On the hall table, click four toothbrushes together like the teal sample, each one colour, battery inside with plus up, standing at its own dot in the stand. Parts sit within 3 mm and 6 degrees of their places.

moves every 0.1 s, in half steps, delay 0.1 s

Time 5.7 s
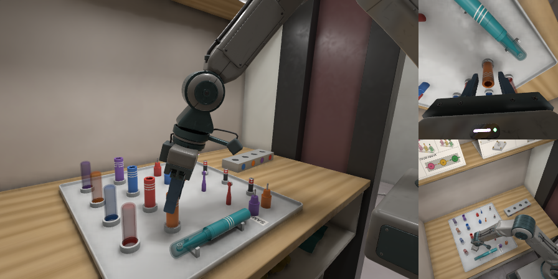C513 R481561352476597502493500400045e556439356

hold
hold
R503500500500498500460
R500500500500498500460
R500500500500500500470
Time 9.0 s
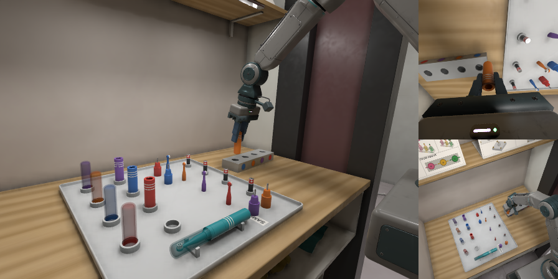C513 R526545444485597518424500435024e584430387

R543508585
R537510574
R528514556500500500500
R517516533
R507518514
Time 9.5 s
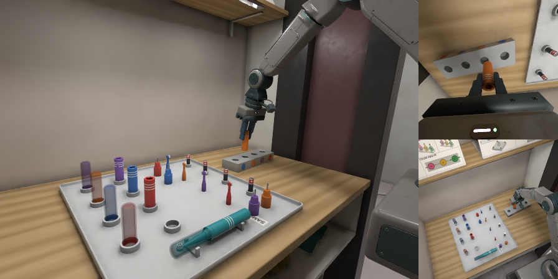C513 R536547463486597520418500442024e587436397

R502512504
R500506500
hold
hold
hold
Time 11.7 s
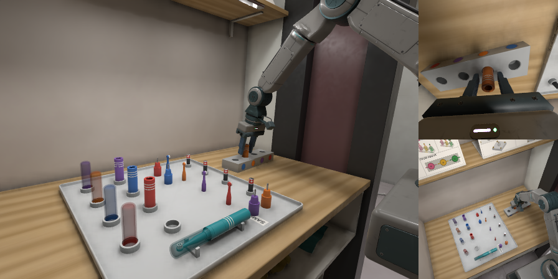C513 R537562465486597520418500442041e584443403

R500480500
R500458500
R500434497
R495426490
R481434473500496500500
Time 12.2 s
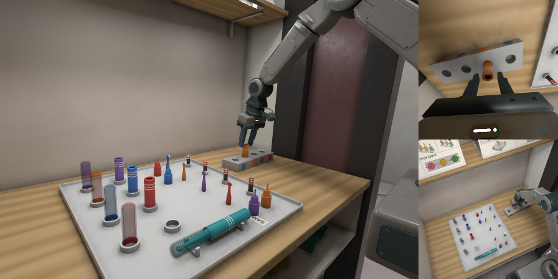C513 R537552465486597520418500442041e586439400

R464454450500492500500
R448478429498484499500
R440494416498478499504
R437500411500476500500
R435502410500476500500
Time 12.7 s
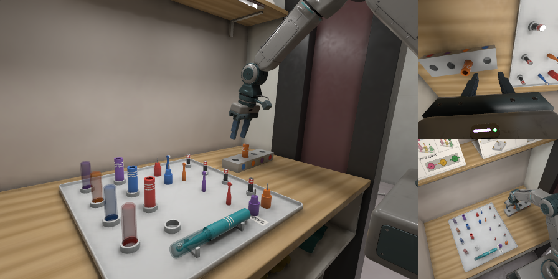C513 R525544449484597518426500432045e585432391

R434500408500478500500
R434502408500478500500
R434502408500478500500
R434502408500478500500
R434502408500478500500
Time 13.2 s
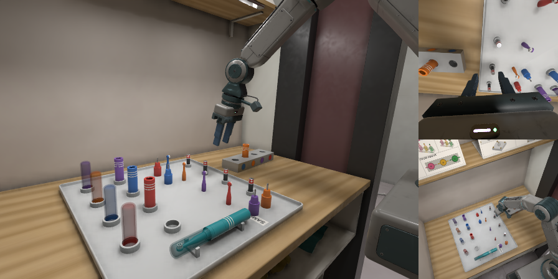C513 R508544425481597515441500419045e578431382

R435502407499478502500
R435502407499478502500
R435502410500480500500
R434500408500480500500
R434500408500478500500e467516480
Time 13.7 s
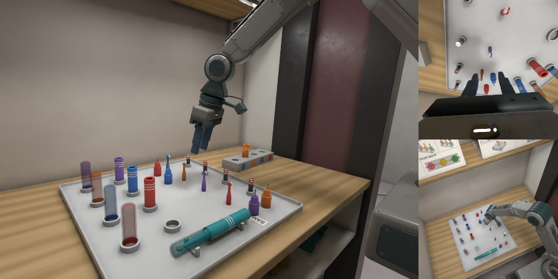C513 R491545401478597510458500409045e570432374

R434502408500478500500
R435502413500478500500
R441502415500476500500
R448504426499476502500
R456512441499484502500
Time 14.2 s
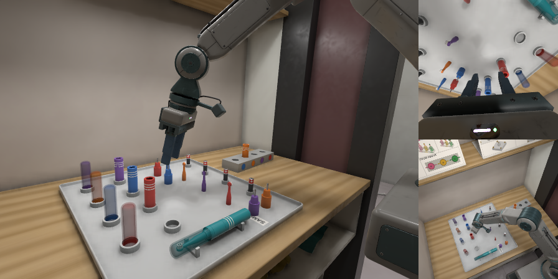C513 R475545380477597506475501403045e561437368

R461520456
R473524474
R487524491500500500500
R496514502
hold
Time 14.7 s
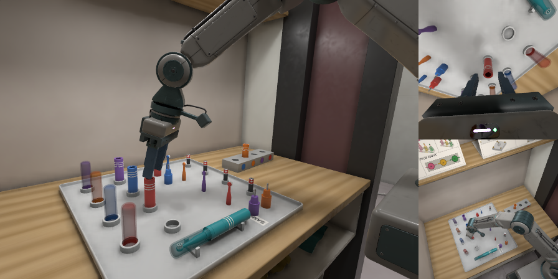C513 R467551370476597504482500402045e554443364

hold
hold
hold
R499516502
R494532500
R492544501
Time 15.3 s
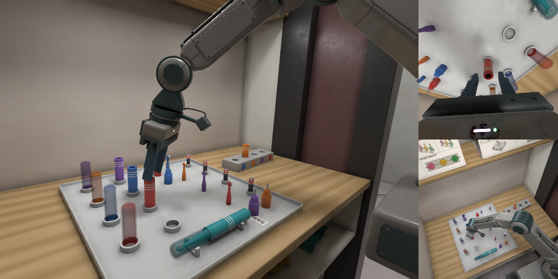C513 R467553371476597504482500402045e553444365

R489544501
R490536502
R495524503
R499512502
R500504500
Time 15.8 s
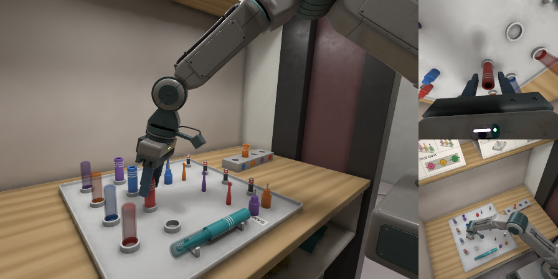C513 R464562371476597504482500402045e549450365

hold
R500500500500500500460
R502500501500500500460
R502500501500500500460
R500498500500500500490
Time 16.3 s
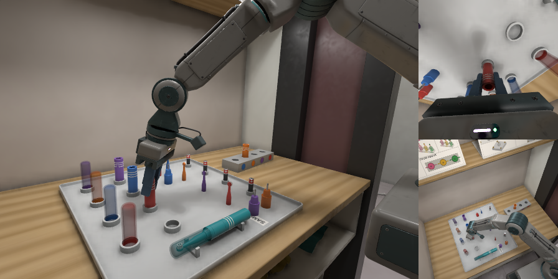C513 R464562371476597504482500402024e548451365

R500498500500500500490
R500500500500500500490
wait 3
R500478500
R505456504
R517436520
R534430540
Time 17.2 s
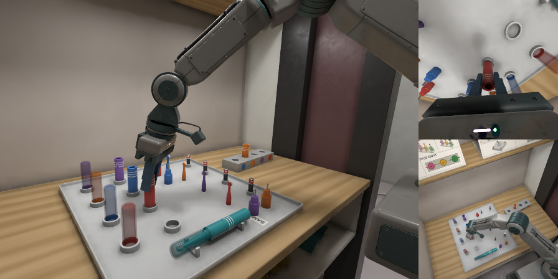C513 R464558371476597504482500402024e550449365

R550436562
R564452576500502500500
R567468584500512500500
R567478584498526499500
R569484586498532499500
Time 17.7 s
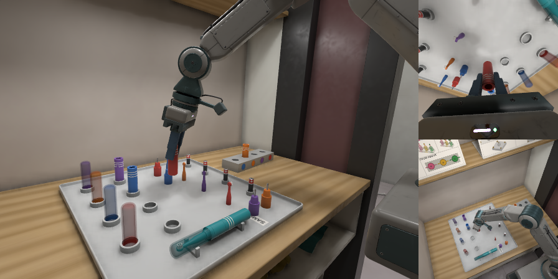C513 R478544387476597505479500402024e564437372

R572486588500530500500
R575488591501526498500
R573492590501524498500
R572494591500522500500
R572494591500520500500
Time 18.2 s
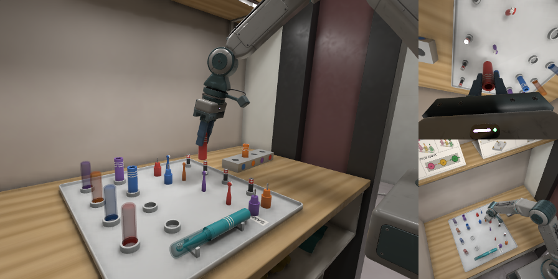C513 R496540410478597511455500411024e575430377

R573492590500518500500
R573494590500518500500
R573494590500520500500
R573494590501520498500
R572494588501520498500
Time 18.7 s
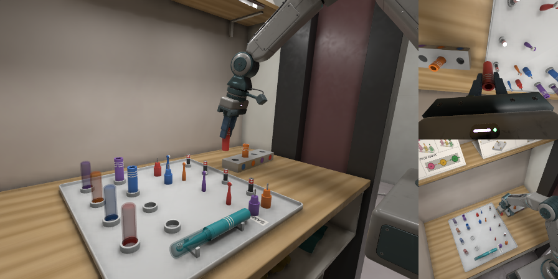C513 R513539431480597514442500419024e584428384

R572494588500520500500
R572494591500520500500
R575496591500522500500
R573500590500528500500
R573502590500530500500
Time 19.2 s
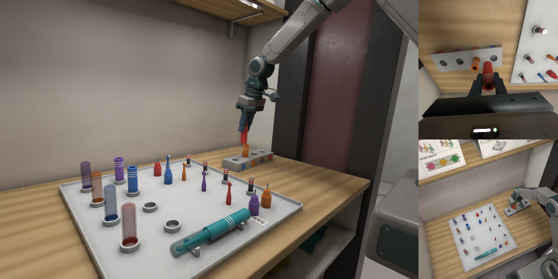C513 R534537457484597518426500432024e592429392

R570506587500528500500
R570512584500524500500
R567522582501514498500
R561534576
R547544559
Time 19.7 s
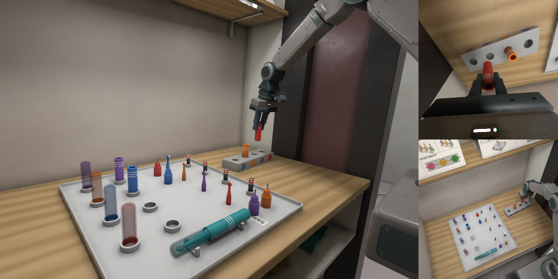C513 R553540479488597521413500450024e596435402

R530548539
R514542517
R505532507
R500516500
hold
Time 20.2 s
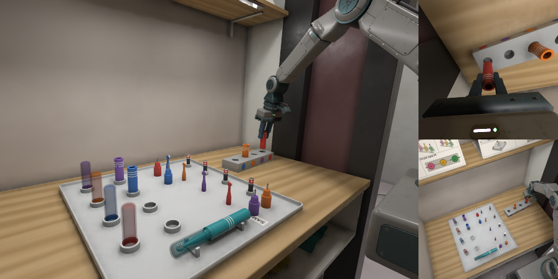C513 R560551489489597521413500450024e598443410

hold
R500500500
hold
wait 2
R501506498
R501512498
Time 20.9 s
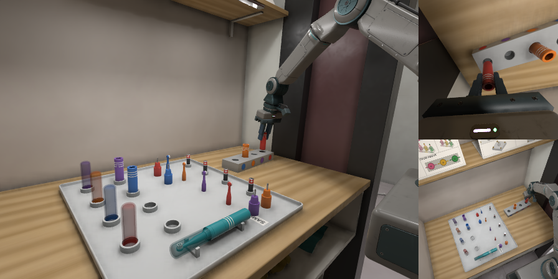C513 R560552488489597521413501450024e597443411

R501518498
R501520498
R500530500
R500536500
R500532500
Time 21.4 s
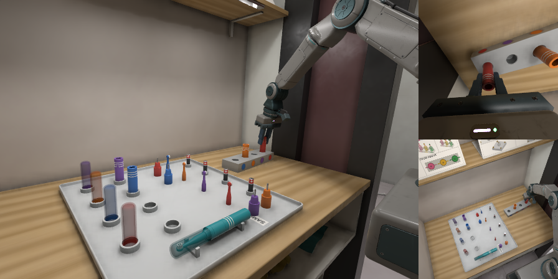C513 R560557488488597521413500450024e597445412

R500520500
hold
R500502500
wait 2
R500502500499500502517
hold
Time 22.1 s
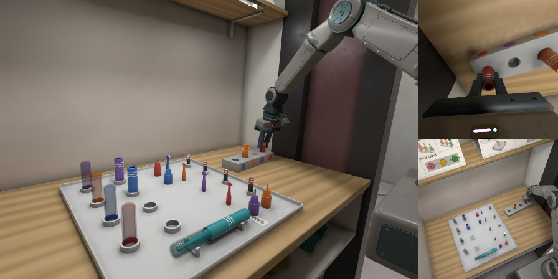C513 R560561488488597521413500450024e596448414

hold
hold
hold
hold
R500480500
R498456499
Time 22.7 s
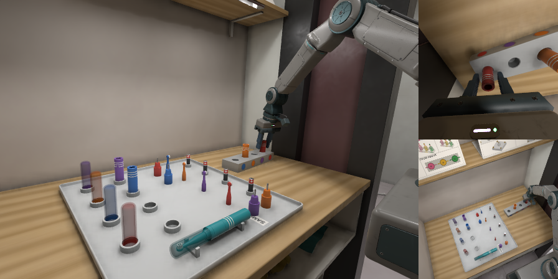C513 R560561488488597520413500450041e597448414

R498432496
R492424491
R473436474500496500500
R448456453500492500500
R429480436500486500500
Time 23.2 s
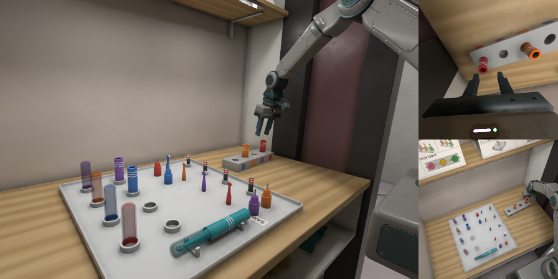C513 R557545484487597520414500449041e598440408

R418494427500480500500
R416502422500480500500
R415502421500482500504
R415500421500482500500
R415500421500482500500
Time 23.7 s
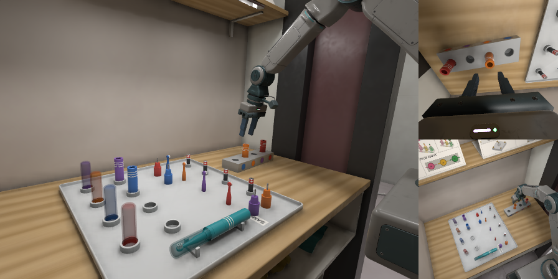C513 R535544465484597518424500435045e590435399

R416502422500482500500e468500475
R415502421500482500500
R415502421500482500500
R415502421500482500500
R415502421500482500500
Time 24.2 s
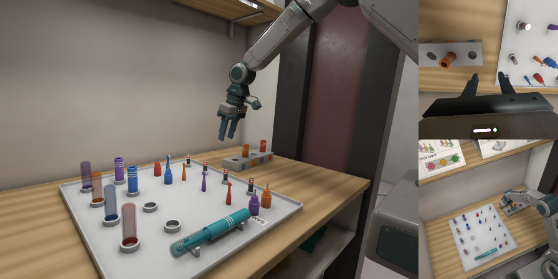C513 R513544445482597516435500424045e581435391

R416500422500482500500
R416500422500482500500
R416500422500482500500
R415502421500482500500
R415500421499482502500
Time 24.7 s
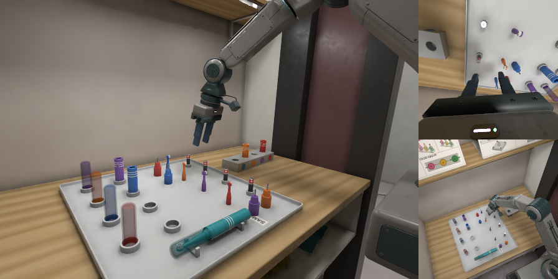C513 R491544424480597513448500414045e570438384

R415502421499482502500
R416500422500482500500
R416502422500482500500
R416502422500482500500
R421502426500480500500
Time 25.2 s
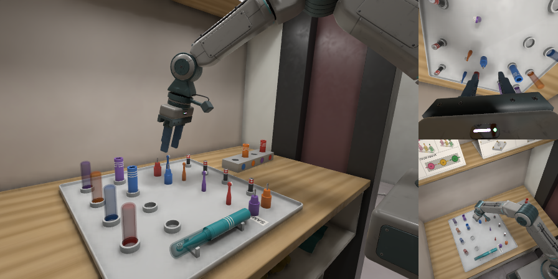C513 R468545404478597509463500407045e558445377

R427504432500478503500
R438512444500486503500
R449520458
R467524477
R484524494500500500500
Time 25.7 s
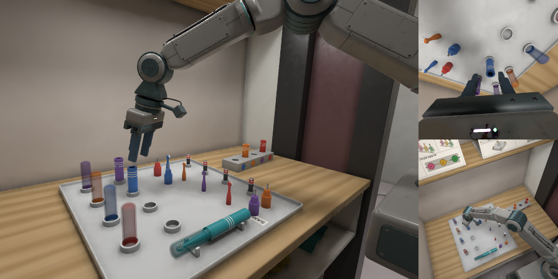C513 R452548389477597506474500403045e547456371

R496514502
hold
hold
hold
hold
R496516502
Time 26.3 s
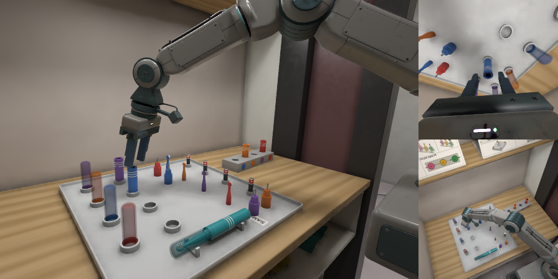C513 R451551389477597506474500403045e545460371

R493532502
R490544502
R489544504
R492536503
R493526502
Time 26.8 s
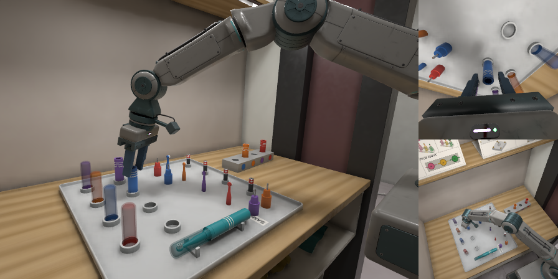C513 R449559389477597506474500403045e542465371

R497512500
hold
hold
hold
R500500500500500500460
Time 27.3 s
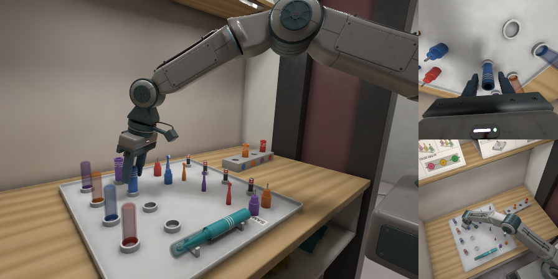C513 R448562390477597506474500403045e541468371

R500500500500500500460
R500500500500500500460
hold
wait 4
R500480500
R503458503
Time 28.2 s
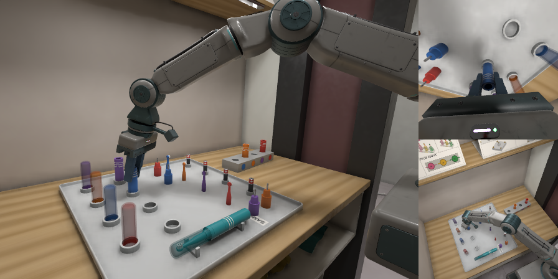C513 R448562390477597506474500403024e541468371

R515432513
R532422525
R551428544
R571448559500502500500
R580468566498512499500
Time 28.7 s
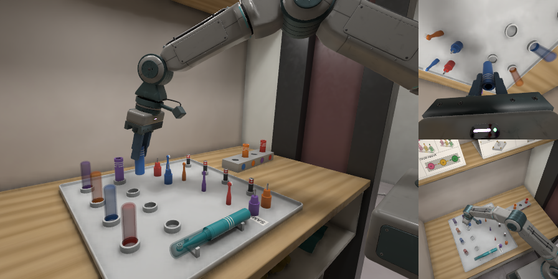C513 R454547395476597507474500403024e548456373

R583480569498524499500
R585490570498528499500
R586496572500528500500
R586502572500526500500
R586506572501524498500
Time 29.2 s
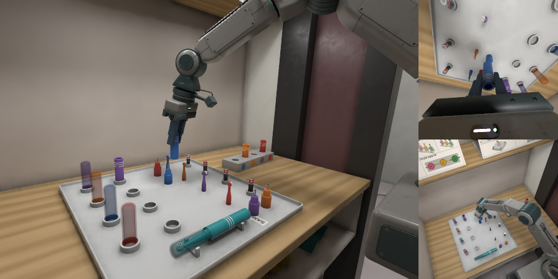C513 R473542411478597509459499409024e561443379

R586508572500522497500
R586508572500520500500
R586510572500522500500
R586510572500526500500
R585512570498530499500
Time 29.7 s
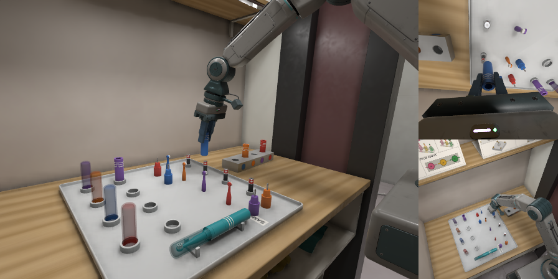C513 R498543431481597515439500421024e572437384

R582512571498530499500
R580512566501520498500
R572514560e537500534
R560516549e534502537
R545518539e524506531
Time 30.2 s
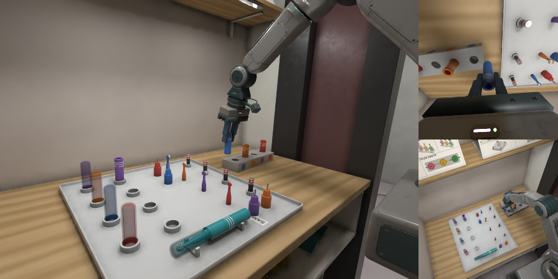C513 R519547448484597518425500434024e580435391

R526520522e508508518
R510520506e499510510
R502512501e496506505
R500504500e499502502
R500500500
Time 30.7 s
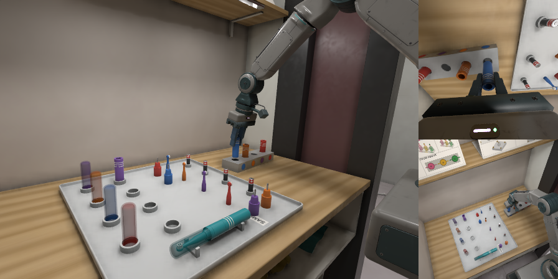C513 R525551454484597518425500434024e582437395

hold
hold
R501508498
R503514497
R503518497
R500520500
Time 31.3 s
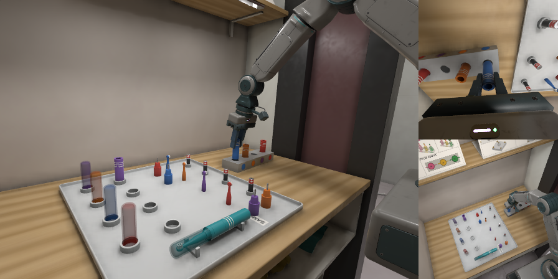C513 R526553454485597518425500434024e582438396

R500528500
R500536500
R500532500
R500520500
hold
